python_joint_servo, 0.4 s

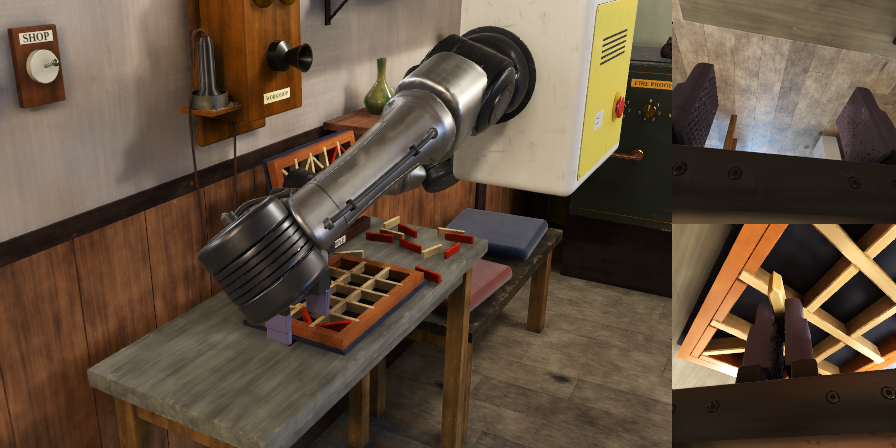R joints 43 12 -72 91 44 -94 112, 435 14 65, 0 0 -100, -67 -74 0, 7. L joints 20 72 -58 140 51 -82 66, 260 300 139, 0 -1 -100, 1 -100 1, 94. Torso joints 346. Camera -315 1119 668, 49 -80 -35, -85 -53 -1
right.servo_j([0.747, 0.212, -1.263, 1.587, 0.771, -1.642, 1.948])
right.gripper.move(0.007)
left.servo_j([0.352, 1.250, -1.006, 2.446, 0.895, -1.428, 1.144])
left.gripper.move(0.094)
torso.move(0.346)

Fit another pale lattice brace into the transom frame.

right.servo_j([0.745, 0.122, -1.267, 1.472, 0.734, -1.618, 1.978])
right.gripper.move(0.000)
left.servo_j([0.352, 1.251, -1.006, 2.448, 0.896, -1.427, 1.144])
